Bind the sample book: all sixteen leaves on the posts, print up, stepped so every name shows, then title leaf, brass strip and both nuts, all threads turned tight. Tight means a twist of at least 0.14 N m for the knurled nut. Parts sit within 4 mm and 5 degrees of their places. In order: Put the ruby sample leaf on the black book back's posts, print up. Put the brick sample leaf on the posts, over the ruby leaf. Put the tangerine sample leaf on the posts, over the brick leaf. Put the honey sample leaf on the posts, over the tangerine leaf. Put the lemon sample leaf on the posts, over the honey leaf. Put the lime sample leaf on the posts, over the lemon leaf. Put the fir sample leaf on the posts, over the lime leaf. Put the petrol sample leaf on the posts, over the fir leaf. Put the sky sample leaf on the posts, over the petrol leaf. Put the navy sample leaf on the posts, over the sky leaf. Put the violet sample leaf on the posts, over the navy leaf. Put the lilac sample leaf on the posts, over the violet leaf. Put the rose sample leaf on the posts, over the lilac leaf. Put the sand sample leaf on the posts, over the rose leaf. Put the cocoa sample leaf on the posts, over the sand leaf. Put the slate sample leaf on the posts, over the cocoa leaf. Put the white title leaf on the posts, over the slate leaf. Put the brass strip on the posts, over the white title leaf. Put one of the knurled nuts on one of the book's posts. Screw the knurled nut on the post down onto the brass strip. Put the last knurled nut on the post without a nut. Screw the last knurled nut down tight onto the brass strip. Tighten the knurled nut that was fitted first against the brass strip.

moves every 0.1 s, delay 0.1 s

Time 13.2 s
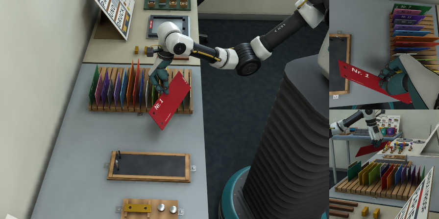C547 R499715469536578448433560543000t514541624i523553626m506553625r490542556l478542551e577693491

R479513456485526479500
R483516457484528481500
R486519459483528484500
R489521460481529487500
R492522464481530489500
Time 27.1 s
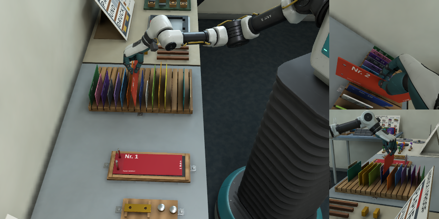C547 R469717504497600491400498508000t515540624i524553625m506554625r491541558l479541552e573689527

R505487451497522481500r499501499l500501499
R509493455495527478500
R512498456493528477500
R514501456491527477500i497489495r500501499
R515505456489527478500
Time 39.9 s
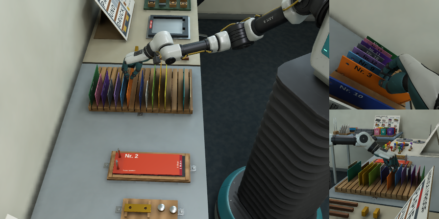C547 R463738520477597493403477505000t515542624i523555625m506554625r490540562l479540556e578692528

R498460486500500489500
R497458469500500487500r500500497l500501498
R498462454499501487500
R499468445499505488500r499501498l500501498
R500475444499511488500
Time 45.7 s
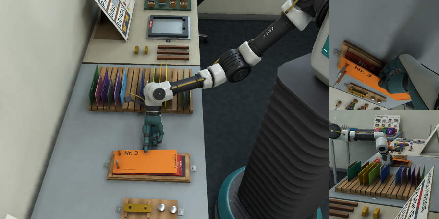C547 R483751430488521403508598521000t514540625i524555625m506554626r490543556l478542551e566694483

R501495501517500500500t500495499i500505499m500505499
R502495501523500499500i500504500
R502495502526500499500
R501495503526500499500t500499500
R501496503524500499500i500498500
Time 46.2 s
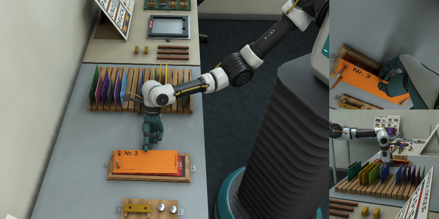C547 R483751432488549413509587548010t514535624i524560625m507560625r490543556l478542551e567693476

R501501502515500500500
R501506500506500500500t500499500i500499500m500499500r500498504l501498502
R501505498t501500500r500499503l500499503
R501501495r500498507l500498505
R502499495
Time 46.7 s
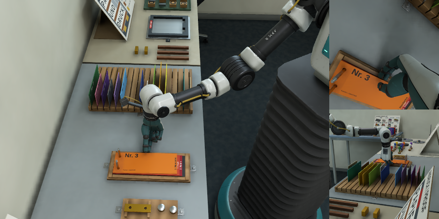C547 R483753433489567426510574566010t515534625i524558625m507559625r490542559l478541553e565689468

R502497498501499500500r500500504
R501489505504495500500r500500502l501500502
R501480514507489501500r500500502
R502471524510484502500l500500502
R505467533512479503500
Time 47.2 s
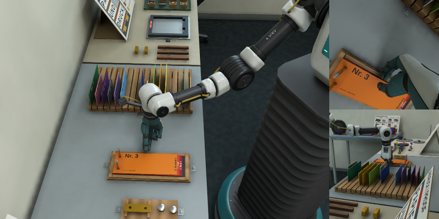C547 R483750434494571429504571570009t515534625i524558625m507559625r490541565l479539558e565689468

R506463543515475504500l500500501
R508461553517471506500r500499501
R509463559517470508500
R511468563517469510500
R512474565516469512500
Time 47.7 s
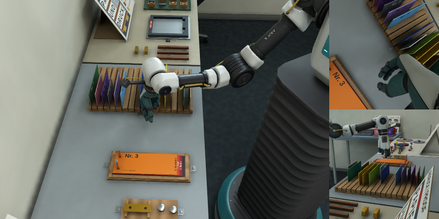C547 R487733459514587453464549580009t515534625i524558625m507559625r490540566l478539559e568694478

R514479568516468514500
R514487568514468516500
R514494565513469518500
R512500555510472517500
R510504545508475516500
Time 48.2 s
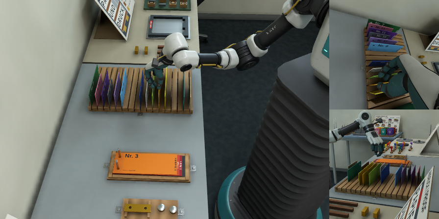C547 R492725494506599485417513554009t515534625i524558625m507559625r490540566l478539559e583701513

R508508537506477515500
R507512532504477515500
R506514525502479514500
R504514518501483511500
R502510510500488508500
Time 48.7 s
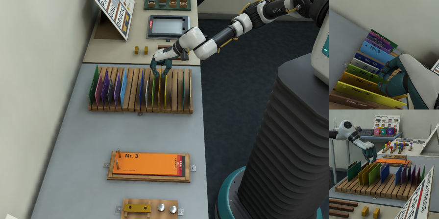C547 R496730514483598494402484515009t515534625i524558625m507559625r490540566l478539559e598680554

R501505504
hold
hold
hold
hold
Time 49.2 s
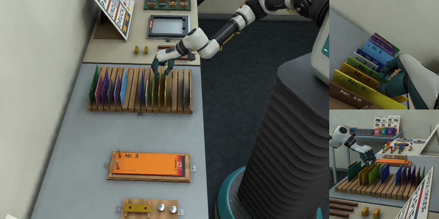C547 R496733517477597492403478504009t515534625i524558625m507559625r490540566l478539559e600674558

hold
R499499499
hold
R499499499
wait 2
R501503499
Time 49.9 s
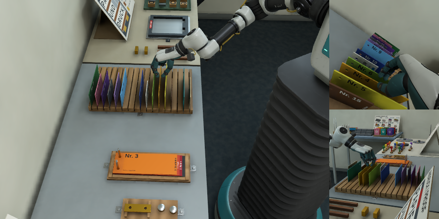C547 R496733517477597492403478505009t515534625i524558625m507559625r490540566l478539559e600675558

R501507499
R500509499
R500509499
R500509499
R500507499
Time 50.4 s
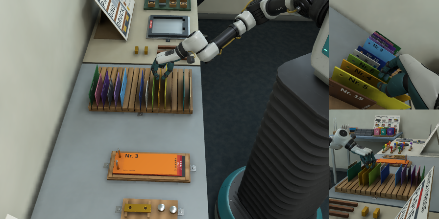C547 R496737517477597492403478505009t515534625i524558625m507559625r490540566l478539559e602680555

hold
R501501499t499499500
hold
hold
Rt499503500i500496500m500496500
hold
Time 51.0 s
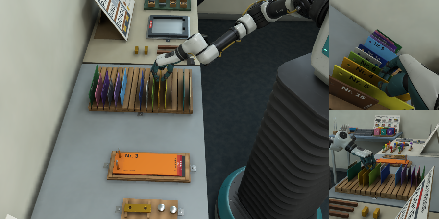C547 R496739517477597492403478504007t515537624i524558625m507559625r490540566l478539559e603682553

Rt500503500i500495500m500496500
Rt500504500i500495500m500496500
Rt500499500i499500500m500496500
Rt500501500i499498499m499500500
Rt501508497i498495498m499498498r500501498
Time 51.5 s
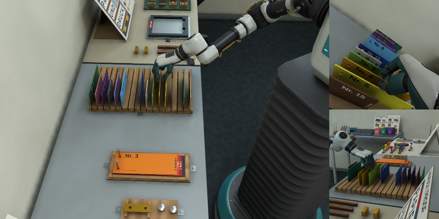C547 R496739517477597492403478505001t515539625i524554626m507554625r490540566l478539559e603682553

Rt502516494i498492497m499495497r500500497l500500497
Rt502520492i498490496m500492496r500500497l501500497
Rt502518493r500500497
R500493499i498490496m499492496r500500497l501501498
R500482499r500500497l501501498
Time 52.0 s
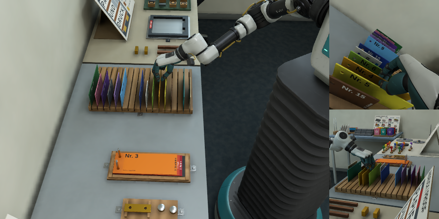C547 R496739517477597492403478505000t515541624i524554625m507554625r490540563l479539556e603682553

R499470495500500497500r500500497l500500498
R497461488500500491500r500500497l500500498
R496460477500500488500
R497464463500500488500r500501498l500501498
R498471455500501490500
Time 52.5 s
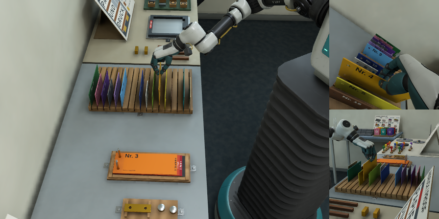C547 R495725513487599492401487505000t515541624i524553625m506554625r491540559l479540553e593668560

R497477455500506493500
R497482460500512495500r499501499l500501499
R496486464500518495500
R494491466499525493500
R492495465498531491500r500501499
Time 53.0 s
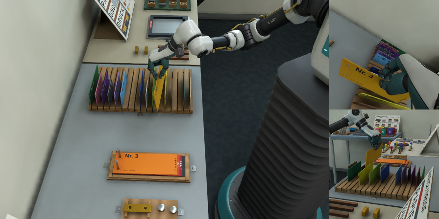C547 R494714493498600491402500520000t515541624i524553625m506554625r490541557l478542551e586697526

R491498462497534489500
R490500460495535487500
R489505458492535487500
R488509458489533488500
R487513458484531488500
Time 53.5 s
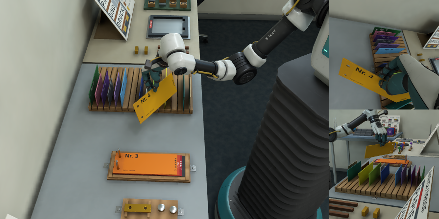C547 R489714472510597479431522569000t515541624i524553625m506554625r490542556l478542551e571698483

R488514458480529488500
R492516459476528486500
R496516461474526486500
R497519465471523488500
R498522468468521491500
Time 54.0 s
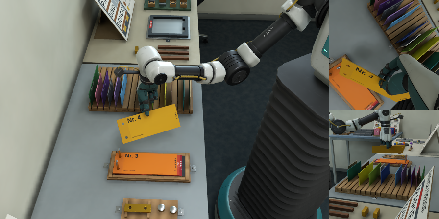C547 R483722448511579440481561577000t515541624i524553625m506554625r490542556l478542551e561687473

R499525472466518494500t501517493r500501500
R500525476466515496500
R501522482468512498500
R501519487472510500500
R501515492477507501500
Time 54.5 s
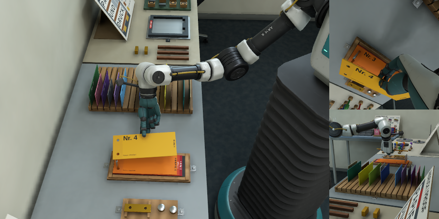C547 R482733433495533406507594532000t514541624i524553625m506554625r490543556l478542551e564692484

R502512495482505501500
R501506499490503501500
R502502500
R501498500499500501500
hold
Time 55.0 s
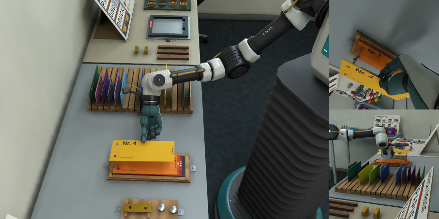C547 R481737430487507401508599506000t514541624i523553625m506554625r490543556l478542551e566694489

hold
R501502500501500499500
R502505500502500498500
R502506500
R502505500
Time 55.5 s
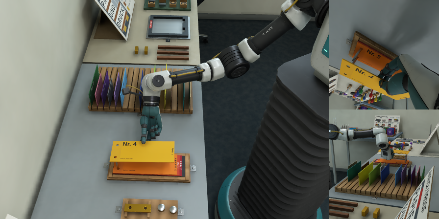C547 R481739430487508401510599507000t514541624i523553625m506554625r490543556l478542551e566694489

R501505500
R502505499
R502504499
R502504500
R501504500
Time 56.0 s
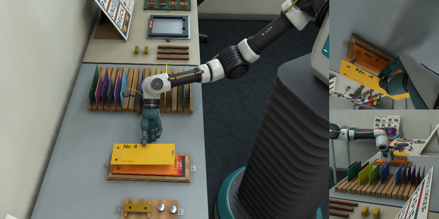C547 R481742430487508401510599507000t514541624i523553625m506554625r490543556l478542551e565693487

R501503500
R501501499
hold
hold
hold
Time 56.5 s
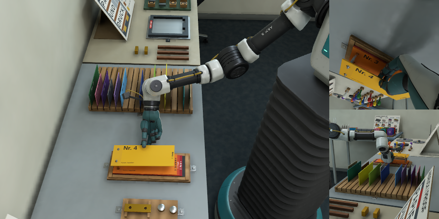C547 R481744430487508401510599507000t514541624i523553625m506554625r490543556l478542551e564693487

hold
hold
R503498501
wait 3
R501501499t500514494i498492497m500494497
R501506499t500512496i499494498
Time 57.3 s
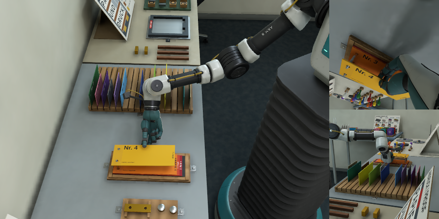C547 R482744430487508401510599507000t514541624i523553625m506554625r490543556l478542551e565693487

R502508499500500499500t500511496m500495498
R502508500501501499500t500510496i499496498m500496498
R501508500504501499500t500509497
R501507500507500498500i499497499
R501503499509500498500t500508497
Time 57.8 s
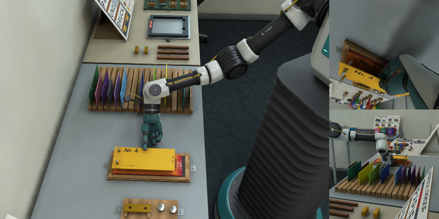C547 R482750430487512402512599510000t513540624i523553625m506554625r490543556l478542551e563692485

R502502499510500498500m500497499
R502500499507501499500
hold
Ri500498499
hold
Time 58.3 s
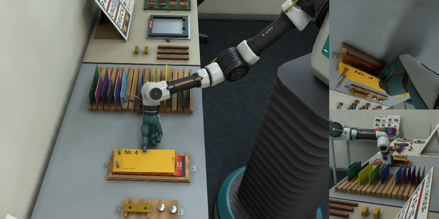C547 R482751430487523404514597521000t513539624i523552625m506554625r490543556l478542551e563691482

hold
R502497500t500504499i500499500m500498499
R502496500501499500500t500499500i499500500m500499500
R502495500509499499500t500498500i500502500m500502500
R501495501517500499500t500497500i500503500m500504500
R501494502523500499500i500503500
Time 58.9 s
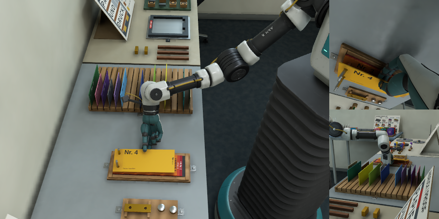C547 R482751430488531406515595529002t514537624i524554625m506556625r490543556l478542551e563691481

R501495503526500499500t500499500
R501495502526500499500
R502497502524500500500
R501501502515500500500
R502505502i500502500m500499500r500499501l500499501
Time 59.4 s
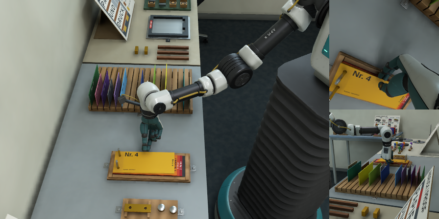C547 R482751433489567426516574565006t514536624i523556625m507559625r490543556l478542551e563687469

R501505500t501499500r500500503l500500503
R501502496i500502500m499500500r500499504l500499504
R501499494m500501500r500497505l501497504
R502497497501499500500r500498506l501498505
R502489504502495501500r500499505
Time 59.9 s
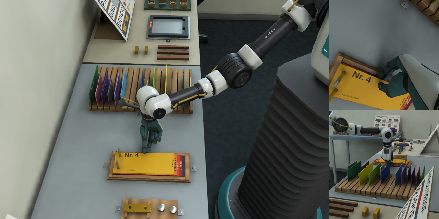C547 R482754432489568428517573566008t514535624i523559625m506559625r490540562l478539556e562685466

R502479512504489503500r500500502l500500502
R504470522506483504500r500500501l500500501
R507464528507479505500r500500501l500500501
R510460537509474508500
R513458543510470510500
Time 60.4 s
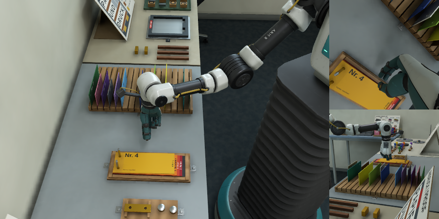C547 R484741442502575433494567574009t514535624i523559625m507559625r490540566l479539559e564689470

R515459549511468512500
R517462551511468513500
R518469553511468515500
R518477554510469516500
R518486553509469518500
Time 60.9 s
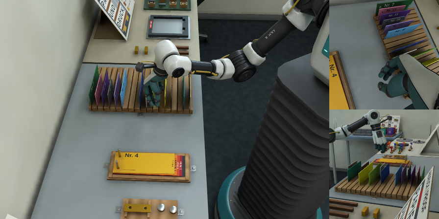C547 R492724469514588455439544567009t514535624i523559625m507559625r490540566l479539559e573699489

R518492550508469519500
R516500544507471518500
R514506539506473518500
R511510531504476517500
R508512524502479515500
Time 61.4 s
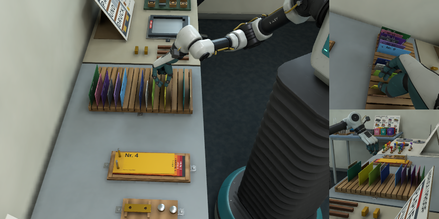C547 R500724493502596474405510529009t514535624i523559625m507559625r490540566l479539559e590695533

R505513518501482512500
R503512513500486510500
R501507507500492506500
R500503502
hold
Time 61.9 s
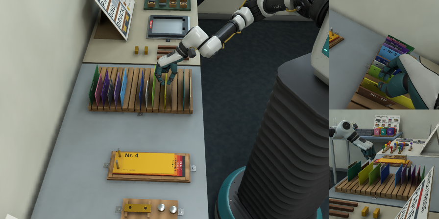C547 R502729501492596475400493504009t514535624i523559625m507559625r490540566l479539559e598676556

hold
hold
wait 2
R499499498
hold
hold
